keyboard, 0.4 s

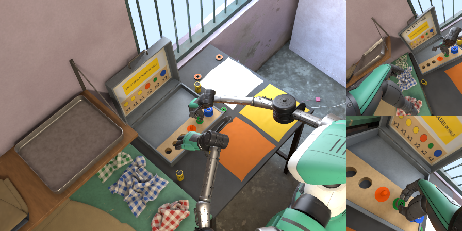R -38 1683 1095, 15 98 -11, -70 18 69, 15, tips 15 31 124, 23 60 125, 6 60 124, -10 43 56, -22 42 51. L -47 1356 737, 0 100 0, 80 0 -59, 96, tips 15 12 123, 21 -106 124, 4 -106 125, -13 -107 122, -28 -104 102. Base. Camera 1751, -8 83 55, 100 10 0

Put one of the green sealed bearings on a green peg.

R> d1 f7 x14
